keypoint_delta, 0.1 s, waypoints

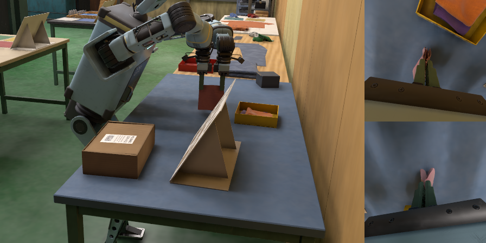R 109 533 1958, 0 100 -1, 2 1 100, 3. L 208 533 1957, 0 100 0, -3 0 -100, 4. Base. Camera 662, 1 34 94, 100 -3 0

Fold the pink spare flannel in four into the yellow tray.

R503492493504500503498500493 L504490506505499502499500492 B500500500
